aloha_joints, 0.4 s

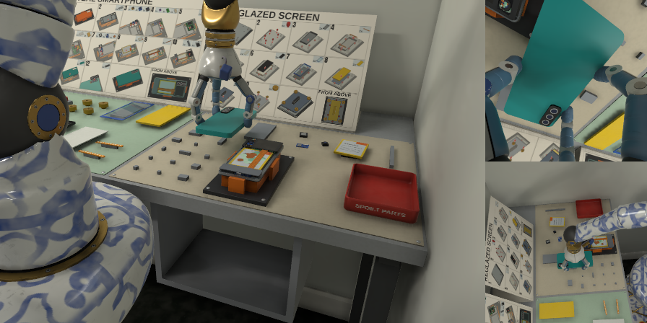R joints -9 23 -7 106 3 52 -101, 494 25 61, -1 0 -100, -20 98 0, 85, tips 0 -64 146, 36 24 146, -37 24 146. Torso joints 433. Base. Camera -152 -419 324, 78 46 -42, 52 -85 3
[-0.156, 0.396, -0.119, 1.858, 0.057, 0.901, -1.759, 0.60, 0.000, -0.064, 0.146, 0.036, 0.024, 0.146, -0.037, 0.024, 0.146, 0.433, 0.000, 0.000, 0.000]

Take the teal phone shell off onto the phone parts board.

[-0.202, 0.534, -0.090, 1.773, 0.067, 0.839, -1.689, 0.49, 0.000, -0.032, 0.144, 0.023, 0.000, 0.140, -0.026, 0.003, 0.141, 0.433, 0.000, 0.000, 0.000]
